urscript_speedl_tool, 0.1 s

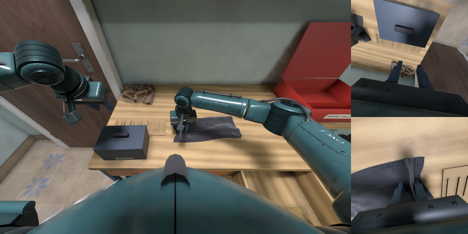R 33 503 355, 0 100 0, -100 0 -6, 26. L -250 301 311, 0 92 40, -100 0 0, 38. Base. Head 0 49. Camera 1297, 0 75 66, 100 0 0

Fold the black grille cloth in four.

speedl(in_tool([0.003, -0.008, 0.000, 0.01, 0.03, 0.00]), a=5) # right
rq_move(204) # right
speedl(in_tool([0.000, 0.000, 0.000, 0.00, 0.00, 0.00]), a=5) # left
rq_move(167) # left
set_base([0.000, 0.000, 0.00])
set_head([0.00, 0.00])
